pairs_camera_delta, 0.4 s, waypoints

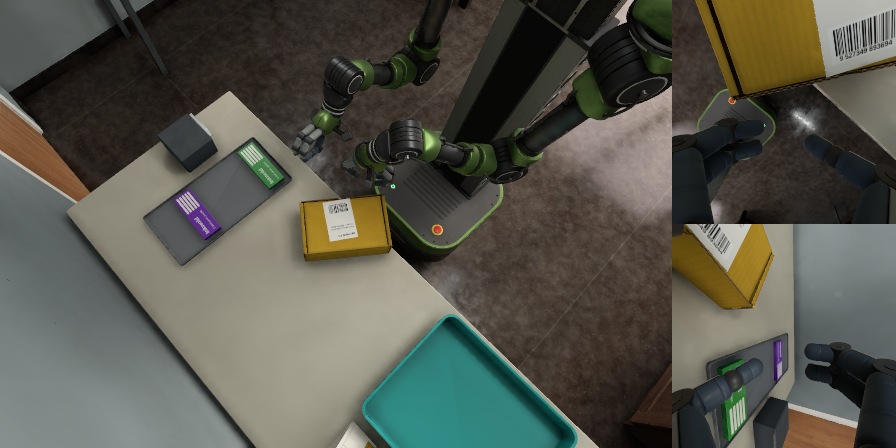R -91 -169 1104, -56 82 8, -20 -3 -98, 40, tips 0 -29 129, 12 28 131, -12 28 131. L 85 -124 1168, -2 36 93, -98 -20 6, 40, tips 0 29 130, 12 -27 131, -12 -28 131. Base. Camera 1943, 2 -33 -94

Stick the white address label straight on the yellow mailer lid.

R: position x=+0 y=+0 z=+0 grip=+1 thumb thumb_x=+0 thumb_y=+0 thumb_z=+0 index index_x=+0 index_y=+0 index_z=+0 middle middle_x=+0 middle_y=+0 middle_z=+0 | L: position x=-4 y=+39 z=+24 rotation rx=+0.3 ry=-1.6 rz=-4.1 grip=+1 thumb thumb_x=+0 thumb_y=+0 thumb_z=+0 index index_x=+0 index_y=+0 index_z=+0 middle middle_x=+0 middle_y=+0 middle_z=+0 | base forward=+0 left=+0 turn_left=+0.0
